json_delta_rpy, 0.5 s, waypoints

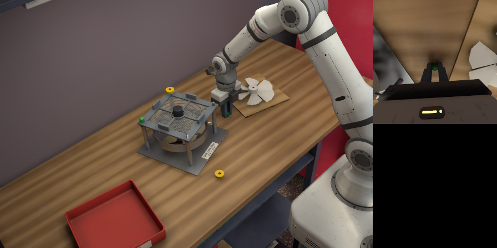R 585 11 15, 0 0 -100, 3 -100 0, 15. Camera -188 773 941, 60 -44 -66, -66 -75 -9

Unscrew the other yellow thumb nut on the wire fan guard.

{"arm": {"position": {"x": 0.2, "y": 0.0, "z": -1.2}, "rotation": {"roll": 0.0, "pitch": 0.1, "yaw": 0.0}, "grip": 0.27}}
